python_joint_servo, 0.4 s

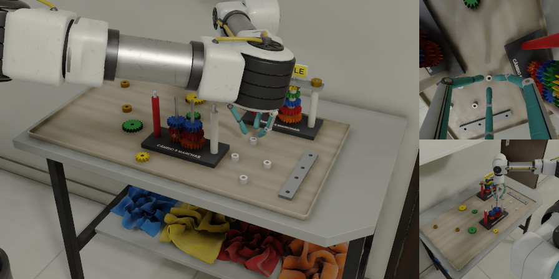R joints 75 56 -81 98 78 -84 90, 608 -350 47, 0 0 -100, 66 -75 0, 28, tips 0 -21 199, 18 10 199, -18 10 199. Torso joints 290. Base. Camera -379 -822 739, 71 43 -55, 52 -85 0
arm.servo_j([1.317, 0.981, -1.410, 1.704, 1.363, -1.473, 1.563])
arm.gripper.move(0.028)
arm.move_thumb(0.000, -0.021, 0.199)
arm.move_index(0.018, 0.010, 0.199)
arm.move_middle(-0.018, 0.010, 0.199)
torso.move(0.290)
base.move(0.000, 0.000, 0.000)

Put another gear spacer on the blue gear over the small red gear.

arm.servo_j([1.285, 0.963, -1.421, 1.674, 1.339, -1.443, 1.547])
arm.gripper.move(0.029)
arm.move_index(0.018, 0.011, 0.199)
arm.move_middle(-0.019, 0.010, 0.199)
